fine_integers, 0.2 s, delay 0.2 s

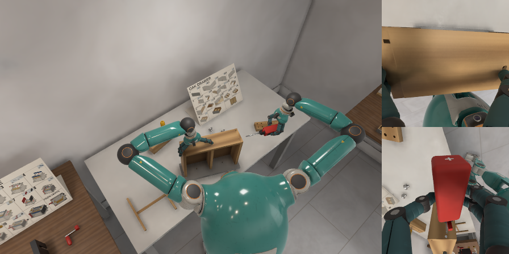R 423 -277 274, -3 25 -97, -98 -20 -2, 35, tips 0 -22 142, 12 30 148, -12 30 148. L 359 169 263, 3 -16 -99, 12 -98 16, 126, tips 0 94 133, 12 -89 137, -12 -89 137. Base. Camera -337 269 1403, 60 -7 -80, -13 -99 -2
42282,-27701,27446,-22897,18644,2798,3458,0,-2177,14209,1151,3000,14768,-1151,2982,14768,35930,16887,26279,29705,1878,242,12610,0,9386,13330,1151,-8934,13661,-1152,-8909,13658,0,0,0

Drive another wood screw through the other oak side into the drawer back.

42529,-27674,27565,-22895,18644,2820,1974,0,1574,12043,1152,-1023,12991,-1152,-1042,12983,35824,17066,25325,30187,1901,32,12610,0,7047,14465,1151,-8605,13829,-1152,-8737,13725,-3,22,7
